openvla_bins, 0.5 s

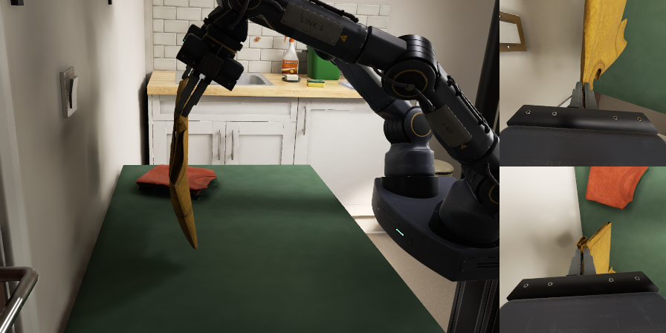R -160 -233 1223, -52 82 22, 85 47 25, 3. L -120 -105 854, -53 82 22, 84 47 26, 3. Base. Camera 551, 4 -95 -32

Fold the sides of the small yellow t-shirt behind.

127 127 127 128 127 130 0 128 127 127 128 127 130 0 128 128 128
